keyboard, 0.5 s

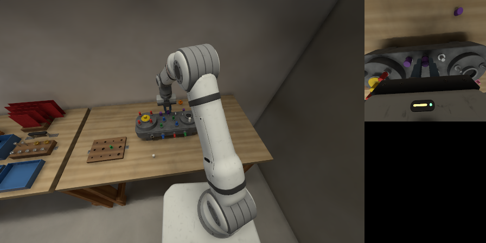R -92 591 594, 1 100 -1, 99 -1 14, 18. Base. Head -3 49. Camera 725, 0 76 65, 100 0 0

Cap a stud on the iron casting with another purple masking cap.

> f14 x10
